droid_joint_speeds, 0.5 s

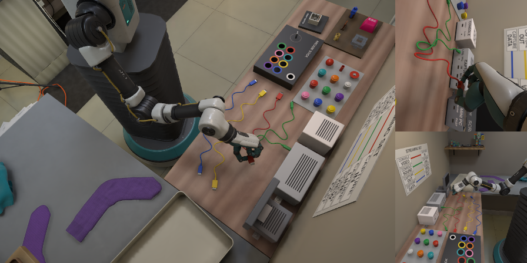R joints 26 18 95 9 -66 -43, 603 -393 98, 32 -54 -78, 86 51 0, 7, tips 17 31 107, 19 62 108, 7 45 63, -10 43 56, -22 42 51. Torso joints 309. Base. Camera 565 -708 1012, -17 39 -91, 97 22 -9

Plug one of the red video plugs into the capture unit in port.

[0.20, 0.08, -0.29, 0.74, 0.03, -0.81, 1.00, 0.000, 0.000, 0.000, 0.001, -0.001, -0.002, 0.000, 0.000, 0.000, 0.000, 0.000, 0.000, 0.000, 0.000, 0.000, 0.000, 0.000, 0.000, 0.000]
